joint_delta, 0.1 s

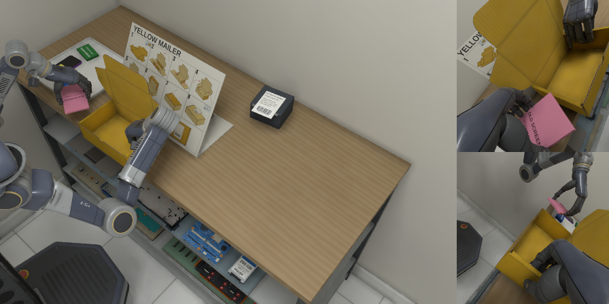R joints 24 43 -39 80 70 -105 -72, 459 -89 921, -1 5 -100, -25 97 5, 4, tips 15 34 124, 20 53 125, 4 52 125, -13 52 121, -28 88 110. L joints 63 29 -59 129 37 -101 1, 398 202 975, 0 0 -100, -94 35 0, 74, tips 16 0 125, 21 -89 125, 4 -89 125, -13 -84 122, -27 -85 109. Torso joints 596. Base. Camera 95 -957 2011, 41 48 -78, 76 -65 0

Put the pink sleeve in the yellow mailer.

R500500500500500500500496t500521492i500487494m500496498r501497499l501501500 L369509465515360476684485t500479500i500512500m500509499r500501500l500500500 B500500500
